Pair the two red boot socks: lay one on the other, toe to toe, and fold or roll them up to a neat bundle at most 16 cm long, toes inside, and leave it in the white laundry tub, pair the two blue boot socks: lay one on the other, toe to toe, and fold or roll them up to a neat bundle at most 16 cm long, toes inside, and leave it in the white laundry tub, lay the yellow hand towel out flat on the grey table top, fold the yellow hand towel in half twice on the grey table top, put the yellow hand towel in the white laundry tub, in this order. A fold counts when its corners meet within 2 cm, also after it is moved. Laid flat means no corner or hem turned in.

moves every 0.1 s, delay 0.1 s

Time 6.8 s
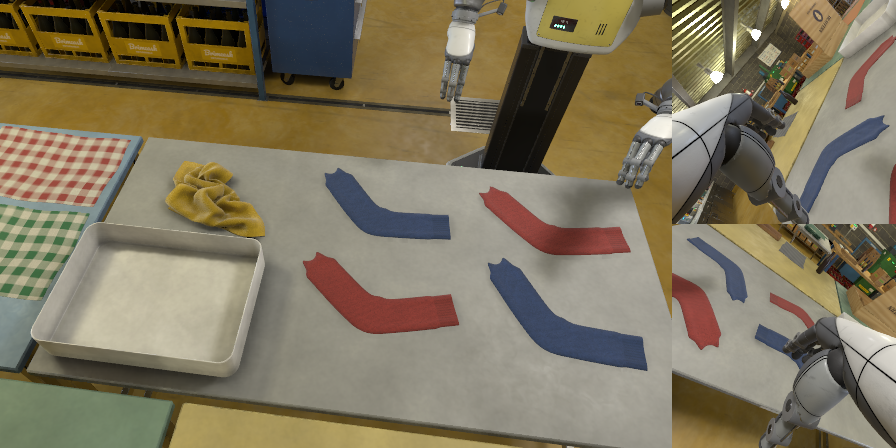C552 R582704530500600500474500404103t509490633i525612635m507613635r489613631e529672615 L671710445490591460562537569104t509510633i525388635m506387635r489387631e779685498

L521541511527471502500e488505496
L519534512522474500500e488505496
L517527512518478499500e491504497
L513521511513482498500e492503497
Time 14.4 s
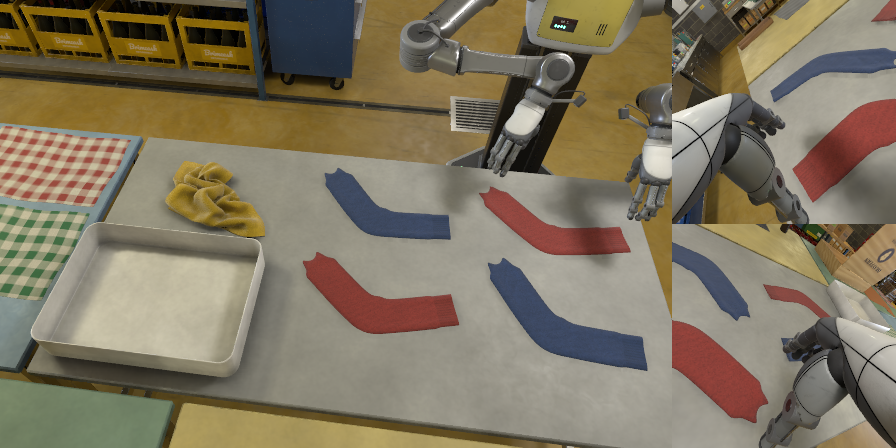C552 R618730486500600500432500427103t509490633i525612635m506613635r489613631e558688548 L682730454500600500517500599104t509510633i525388635m506387635r489387631e775688496

R500526501t501509500i500491500m500491500r500491500e501503500 L500526502t501491500i500509500m500509500r500509500
R500524502t502510500i500490499m500490500r500490500e501509502 L500523501499500501500t502490500i500510500m500510500r500510500
R500514502t502509500i500491499m500490500r500490500 L500515501t502491499i500509499m500510500r500510500
R500504501500500500500t502509500i500491500m500489500r500490500 Lt502491500i500509500m500511500r500510500
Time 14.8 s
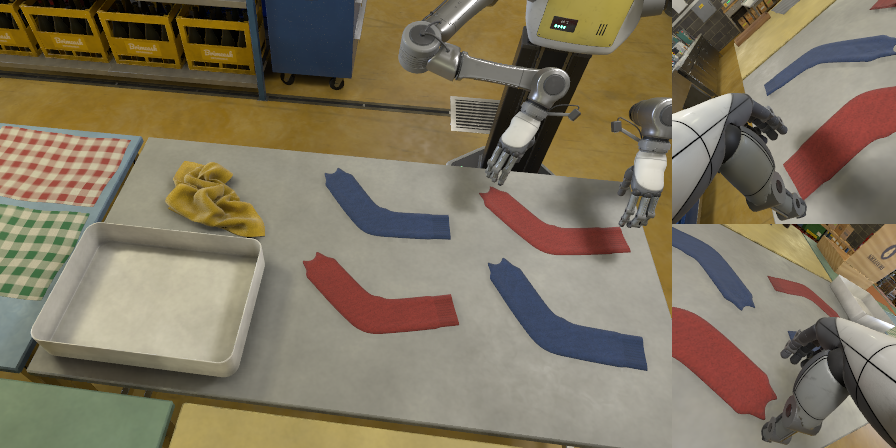C552 R618741486499600500432500427082t511502634i525600635m506601635r489601631e558689548 L683741454500600500517500599083t511498634i525400636m506399635r489399631e775693498

Rt502510500i500490500m500489500r500490500 Lt502490500i500510500m500511500r500510500
Rt502510500i500490500m500489500r500489500 Lt502490500i500510500m500511500r500511500
Rt502510500i500490500m500490500r500489500 Lt502489500i500511500m500510500r500511500
Rt502510500i500495500m500495500r500495500 Lt500499500i500501500m500501500r500506500
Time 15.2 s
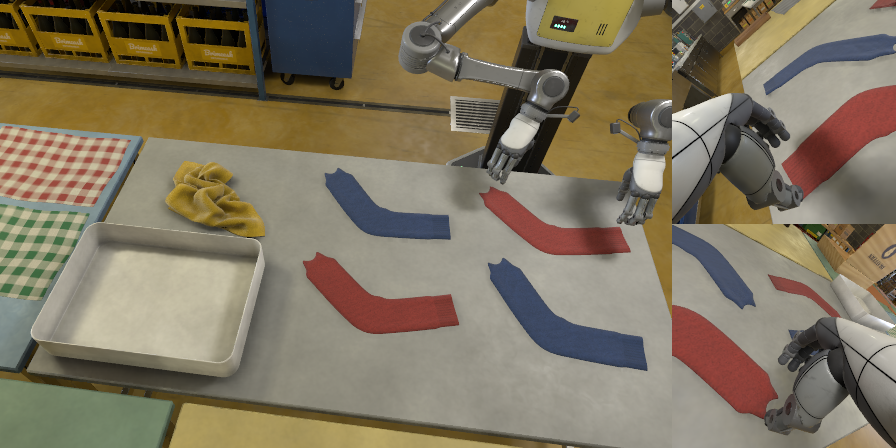C552 R618741486499600500432500427057t513514634i525587635m506587635r489587631e558690549 L682741454500600500517500599057t513486634i525413636m506413635r489413631e775694498

Rt500503500i500495500m500495500r500495500 Lt500491499i500505499m500502499r500505500
Rt500502500i500496500 Lt500501500i500502500m500502500r500501500
Rt500501500i500498500m500499500 Lt500498500i500505500m500505500r500502500
Rt501511498i500495499m500497499 Lt500498500i500501500m500500501
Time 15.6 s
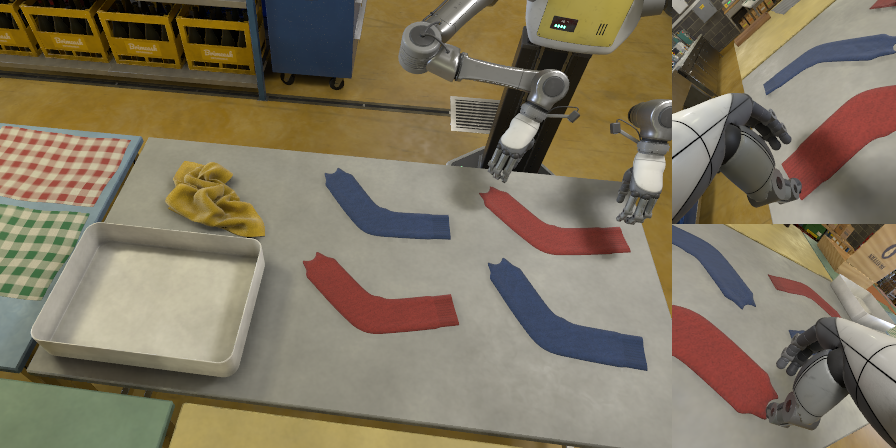C552 R618741486499600500432500427044t514520634i525580635m506581635r489581631e558690549 L682741454500600500517500599047t513481634i525418635m506417635r489418631e775694498

Rt500502500i500499500m500499500 Lt501483498i499508499m500503499
Rt500504500i500497500m500498500 Lt500500501i500501500m500501500
R501505501t499496501i500502501m500501501 L500504501t499501500
R502515501 L502514501499500500500t499506501m500501501
